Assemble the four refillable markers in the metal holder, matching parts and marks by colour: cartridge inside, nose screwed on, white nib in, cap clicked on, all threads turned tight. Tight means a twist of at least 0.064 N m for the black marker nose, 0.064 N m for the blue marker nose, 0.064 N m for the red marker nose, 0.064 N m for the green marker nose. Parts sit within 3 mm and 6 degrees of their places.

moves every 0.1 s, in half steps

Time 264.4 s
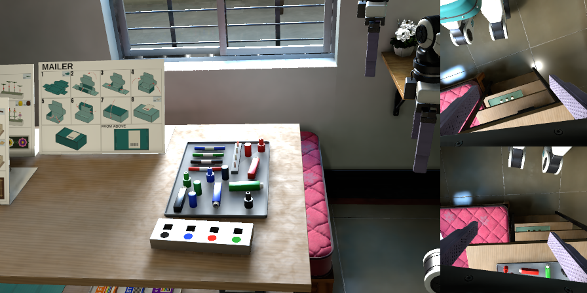C530 R592627565500600500472500404128e658576596 L597645480500600500472500404128e616592409

hold
R500496500 L500496500
R500488500e500488500 L500488500e500488500
R500476500e500474500 L500476500e500474500
R500466500e500464502 L500466500e500464500
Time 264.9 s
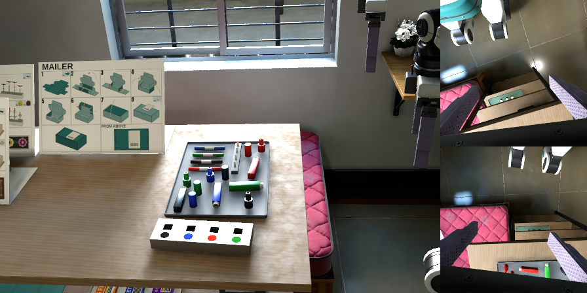C530 R592623565500600500472500404128e658573596 L597641480500600500472500404128e616590409

R500458500e500460500 L500458500e500460500
R500448500e498458498 L500448500e500456502
R500450500e500458498 L502450500e500456502
R500458500e500458498 L500458500e500458500
R500460500e500460500 L500460500e500460500
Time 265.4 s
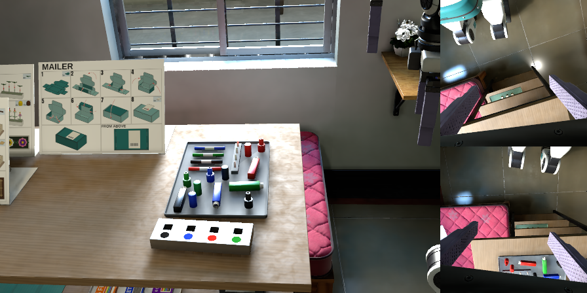C530 R592610565500600500472500404128e658561596 L597628480500600500472500404128e616578409

R500460500e500460500 L500460500e500460500
R500462500e500460500 L500462500e500460500
R500462500e500460500 L500462500e500460500
R500460500e500460500 L500460500e500460500
R500460500e500460500 L500458500e500460500
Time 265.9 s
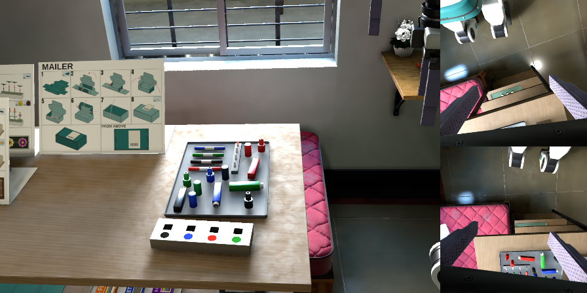C530 R592599565500600500472500404128e658550596 L597617480500600500472500404128e616567409

R500460500e500460500 L500460500e500460500
R500462500e500460500 L500462500e500460500
R500460500e500460500 L500462500e500460500
R500462500e500460500 L500462500e500460500
R500460500e500460500 L500460500e500460500
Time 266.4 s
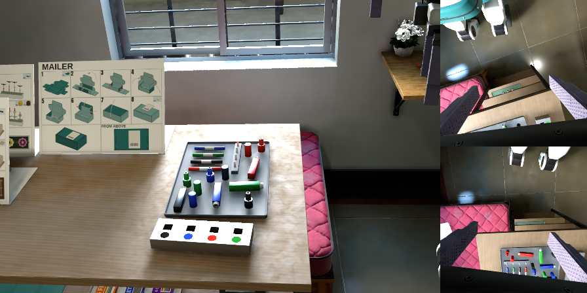C530 R592588565500600500472500404128e658539596 L597606480500600500472500404128e617555409

R500462500e500460500 L500460500e500460500
R500468500e500460502 L500466500e498462498
R500478500e502466504 L500478500e498470498
R500490500e500484504 Le498484498
Re500498502
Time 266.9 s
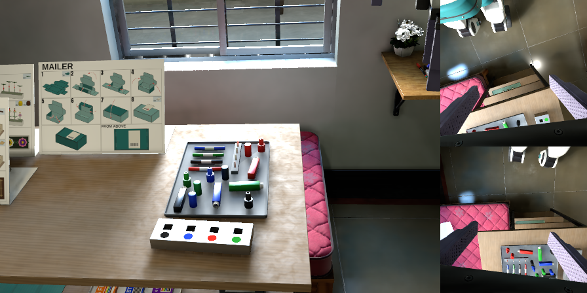C530 R592582565500600500472500404128e658530596 L597600480500600500472500404128e616547409

hold
hold
hold
hold
B500500504
B500500513
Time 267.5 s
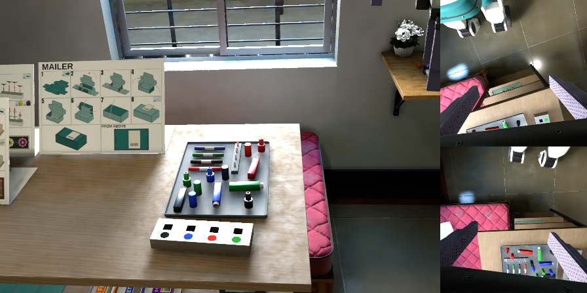C530 R592582564500600500473500404128e658530596 L597600480500600500473500404128e617547409

B500500523
B500500533
R498498498 B500500543
L500500498 B500500552
R500500498 B500500559
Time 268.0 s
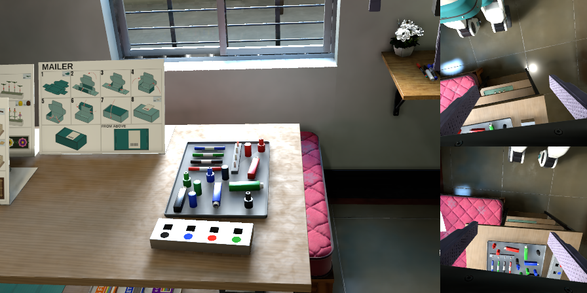C530 R584582551500600500486500401128e645530591 L602600468500600500486500401128e631547400

B500500565
B500500571
R500500498 B500500575
B500500577
B500500577
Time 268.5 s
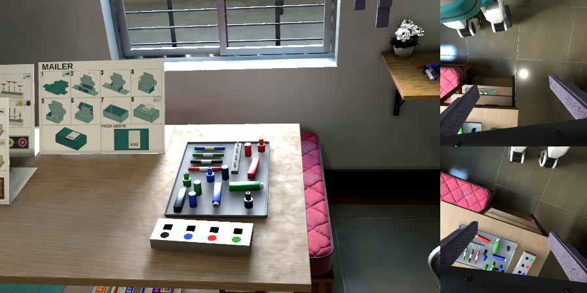C530 R577582521500600500514500401128e624530577 L617600446500600500514500401128e663547389

B500500577
B500500576
B500500572
B500500567
B500500561
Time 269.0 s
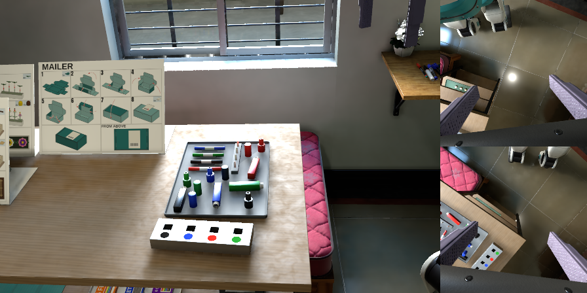C530 R578582490500600500541500409128e608530557 L637600429500600500541500409128e698547387

B500500554
R500500502 B500500546
B500500537
B500500527
R498500502 B500500517
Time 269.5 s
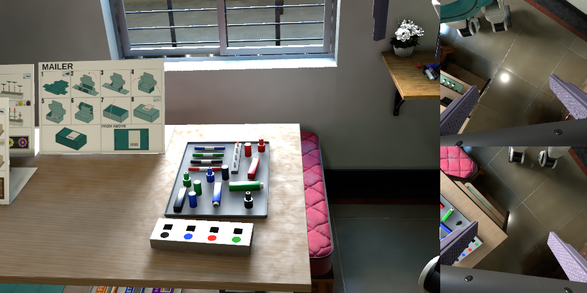C530 R582582472500600500555500417128e601530543 L651600422500600500556500417128e717547391

L498498502
R498500502 B506500496
L498500500 B517500486
B529499477
B539499469
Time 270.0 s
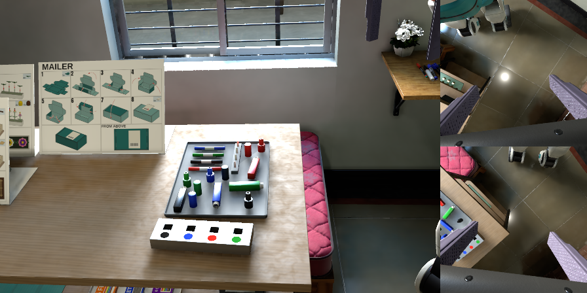C530 R576582472499600500553500415128e596530542 L643599420499600500553500415128e708547386

R496502500 B548499461
B555498455
B560497451
L496500502 B564497449
R498500502 B565497448
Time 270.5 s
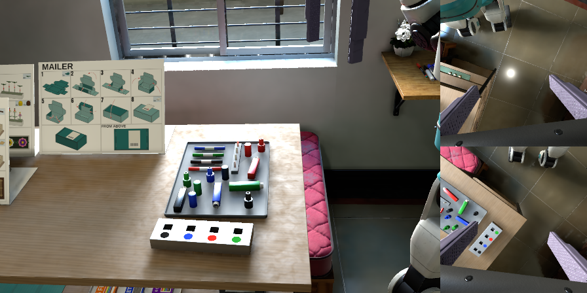C530 R544582476500600500538500407128e576530542 L601599413500600500538500407128e660547369

B563497449
B559497452
B553497457
B545498463
B536499470
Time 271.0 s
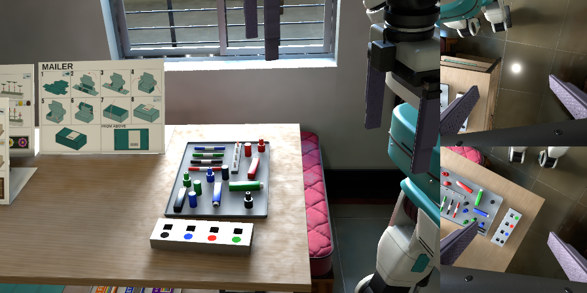C530 R513582487500600500521500402128e557530546 L557599415500600500521500402128e608547361

B526500478
B515500487
R504498498 L504500498
hold
hold
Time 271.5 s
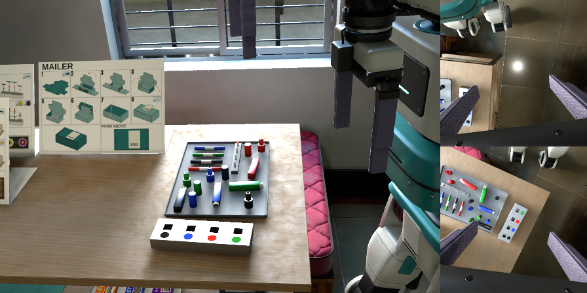C530 R506582490500600500517500401128e552530547 L548599416500600500517500401128e596547360

hold
L498500500
hold
hold
hold
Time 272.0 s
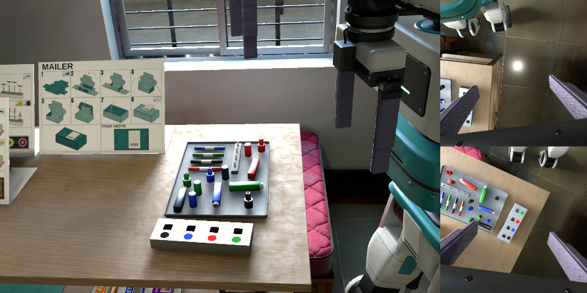C530 R506582490500600500517500401128e552530547 L548599416500600500517500401128e596547360

hold
R494504504500516502500e492506510
R490508510500532504500
R488512512500538504500
R488510510500538504500e498504510
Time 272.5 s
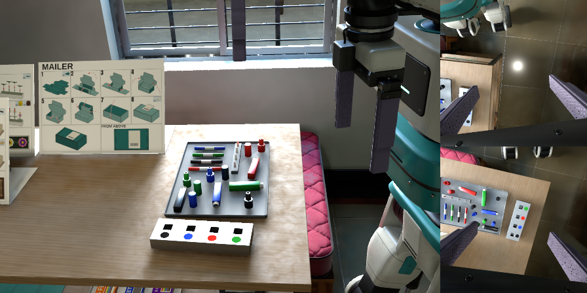C530 R504584492497600500493500400128e552531549 L548599416500600500517500401128e596547360

R488510510500538504500e492508512
R488512512500538504500e496506508
R488512512502538504500e492508508
R488510510502538504500e492506506
R488512510502536502500e498500500
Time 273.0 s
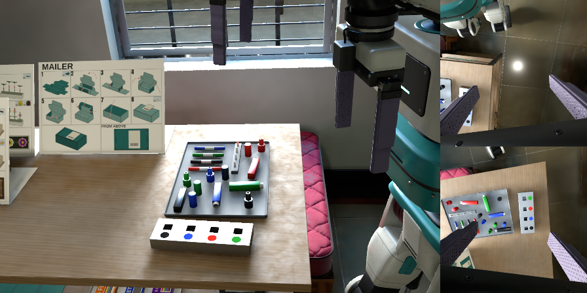C530 R501587495494600503458500409128e550533551 L548599416500600500517500401128e596547360

R488512512502536502500e502498498
R488512510502538504500e496504502
R488512510502538504460e492508502
R488512512502538504460
R488512512502538504460
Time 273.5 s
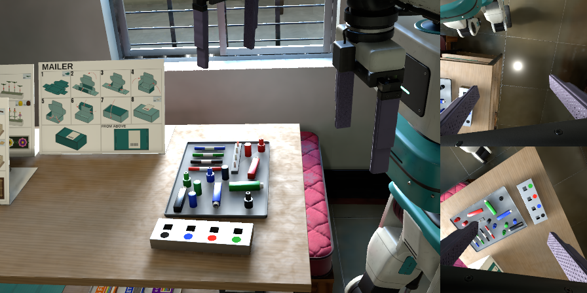C530 R497590498493599507428500431115e549533551 L548599416500600500517500401128e596547360

R490514510504536502460e490506496
R490514510504536502460e484510496
R486514510504538502460e490506492
R488514510504538502462e496500486
R488514510504538502500e498500486
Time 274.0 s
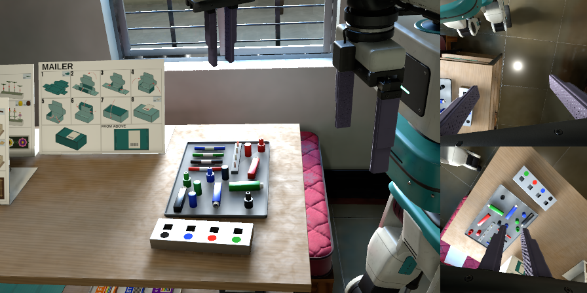C530 R494594501495599513408500461027e547534549 L548599416500600500517500401128e596547360

R488514510504536502500e490506492
R488514512504536500500e482514496
R488514512504538500500
R488516510504538502500
R488516510504538502500
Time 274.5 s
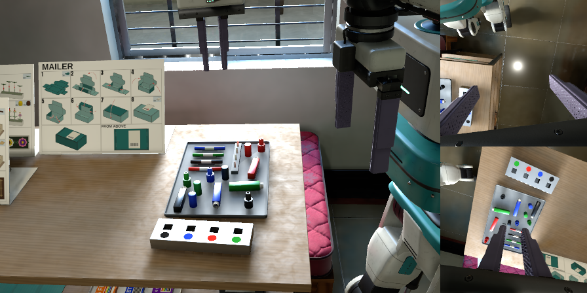C530 R491598503499598518400500496027e543537546 L548599416500600500517500401128e596547360

R488514510504538500500
R488516512504536500500
R488516510504536500500e480518496
R488516510504538500500
R488518512504538498500
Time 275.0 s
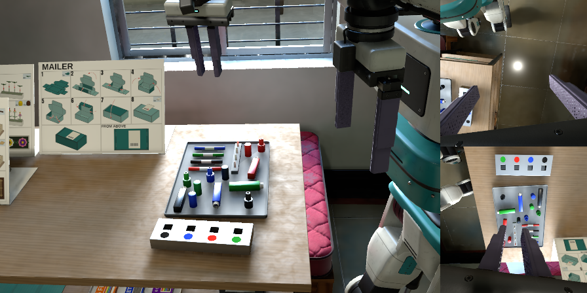C530 R487602506507598520405500532027e539540543 L548599416500600500517500401128e596547360

R488518512504538498500
R488516510502536498500e480522498
R488518510504536498500e478526500
R488518512504538498500
R488518512504538498500
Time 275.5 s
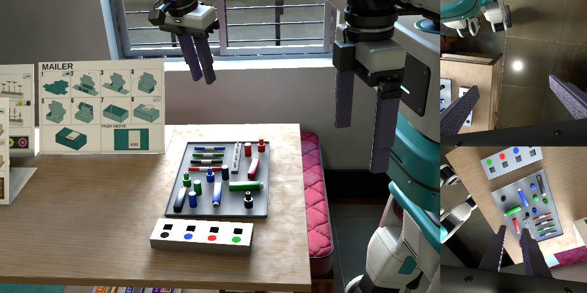C530 R484607510517597519423500564027e533546541 L548599416500600500517500401128e596547360

R488518510502538498500
R488520510502536498500e480528502
R488520512504536498500e480530504
R488520512502538496500e484524500
R488520510502538496500e488520496
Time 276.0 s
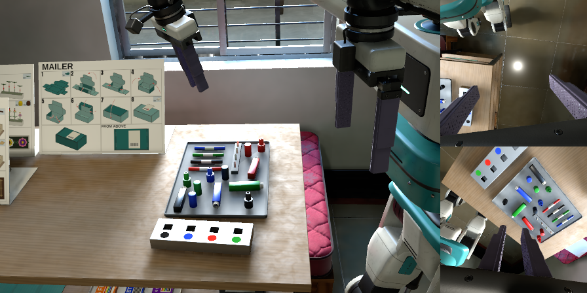C530 R480613513526596514451501587027e529553541 L548599416500600500517500401128e596547360

R488520510502538498500e484526504
R488522510502538498500e482532510
R488522512502538496500e484528508
R488522512502536496500e488524504
R488522510500536496500e490522506
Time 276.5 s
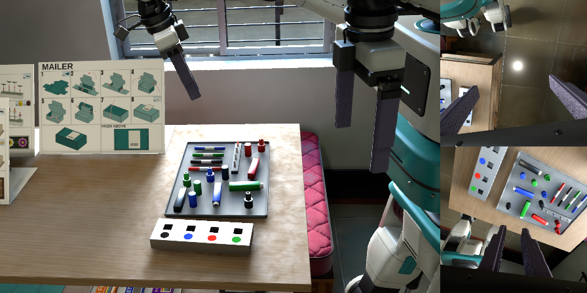C530 R477619515532595505486500599027e524560542 L548599416500600500517500401128e596547360

R488524510500538496500e490524510
R488524510500538496500e490528516
R488524512500538496500
R490524510500534498500
R494514506500520498500
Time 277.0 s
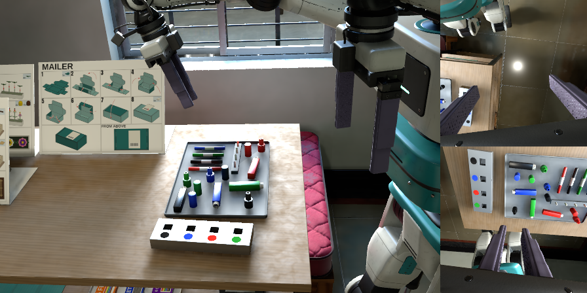C530 R474625518535593493520500598027e522567546 L548599416500600500517500401128e596547360

R498504502500506500500
hold
R500500500500500500500
hold
hold
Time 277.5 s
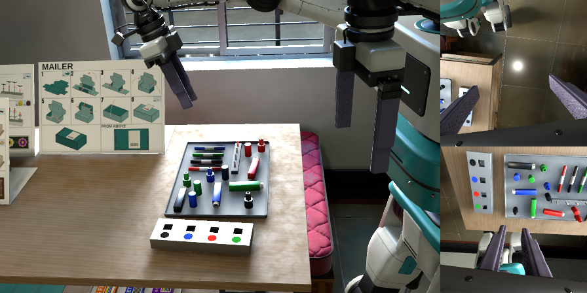C530 R474625518535593492521500598027e521568546 L548599416500600500517500401128e596547360

R496510504500516498500
R490522508498532498500
R486530512498538496500
R488530512498538496500
R488528510498538498500e499520538
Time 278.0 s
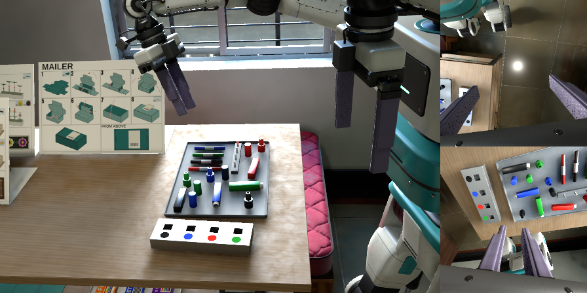C530 R471632521534592481549500587027e521571551 L548599416500600500517500401128e596547360

R490530510498538498500e501520540
R488532512498538496500e505514534
R488532512498538496500
R488534512498538498500
R488536510496538498500e511522546
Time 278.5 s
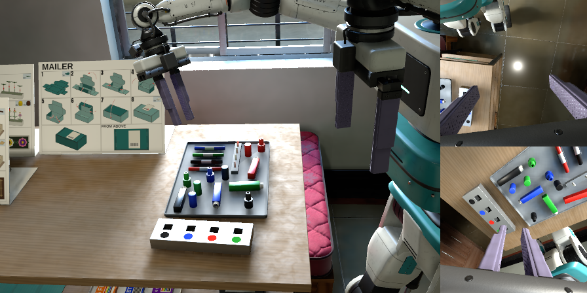C530 R468641523527591468577500563027e522575561 L548599416500600500517500401128e596547360

R488538510496538498500
R486540512496538498500
R488542512496536500500
R488544512496536500500
R488548510496538500500
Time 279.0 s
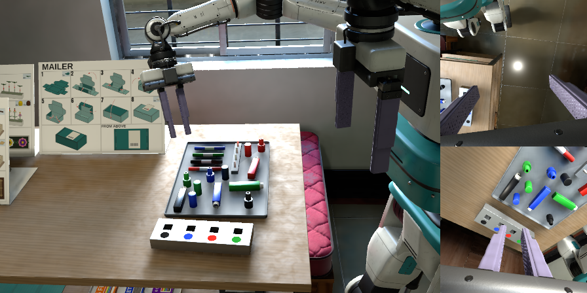C530 R464653526515589456595500532027e526580573 L548599416500600500517500401128e596547360

R488554510496538498500
R488562512496538500500e519532540
R488570512496538500500
R488578510496536500500
R490582510498530500500
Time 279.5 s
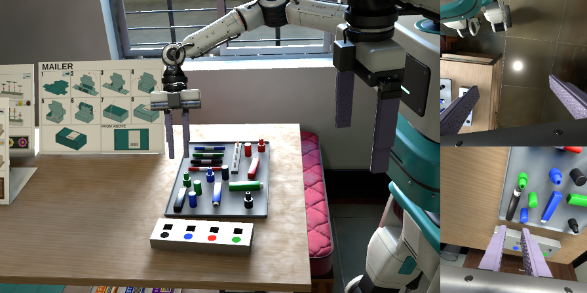C530 R461672529499587451600499497027e530588582 L548599416500600500517500401128e596547360

R494578508498522502500
R496570506498516502500
R498560502
R498550500500504500500
R498528500
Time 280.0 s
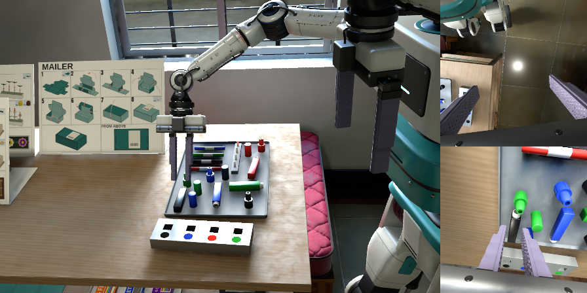C530 R460689530494587450599499487027e530597582 L548599416500600500517500401128e596547360

hold
R500500500
hold
R500504500
R502516498
R504528496
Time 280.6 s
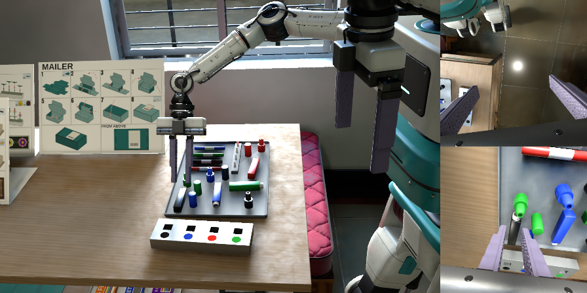C530 R460690530494587450599500487027e530598581 L548599416500600500517500401128e596547360

R502534498
R500530500
R502524500
R500516500
R498508500
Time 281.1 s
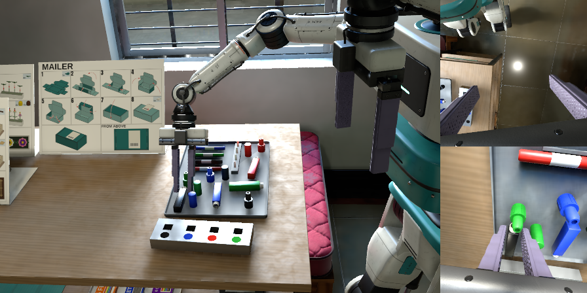C530 R461698530494586450599500487027e529603580 L548599416500600500517500401128e596547360

R500502500
hold
R500500502500500502473
hold
R500500500
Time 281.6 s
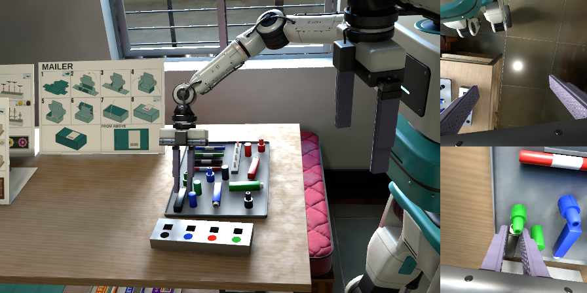C530 R461698530493586450599501487019e529603580 L548599416500600500517500401128e596547360

hold
hold
hold
R500468498504498500500
R498436494508494504500
R498432486514488510500
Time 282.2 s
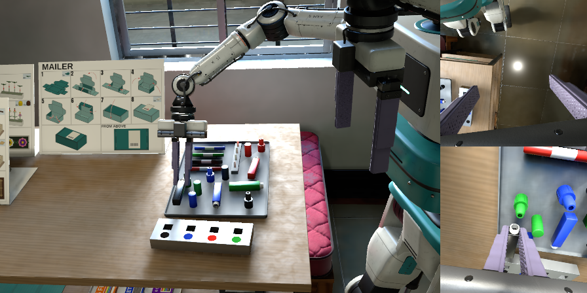C530 R460689529492588454599504490019e530598581 L548599416500600500517500401128e596547360

R498446476522482514500
R496460472526478516500e496460490
R494468472526478518500e494472488
R494474474524478518500e494474486
R496478474524478518500e492480484
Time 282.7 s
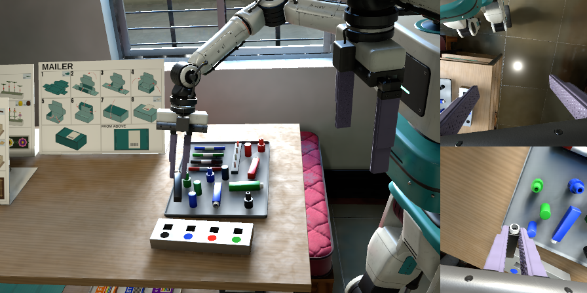C530 R460680522484595473597521513019e528587579 L548599416500600500517500401128e596547360

R496480472526478518500e490482480
R494480472526478518500e488482476
R496484472526478516500e488484474
R496486474524478518500e488480472
R494486474524478518500e488484472
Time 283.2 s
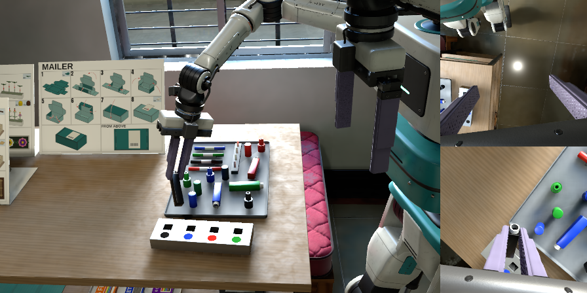C530 R458675514470595491587531539019e525582572 L548599416500600500517500401128e596547360

R496488474526480518500e488496474
R496490474526480518500
R496490474526478518500
R496488474526478518500
R496490474526478518500e489498466
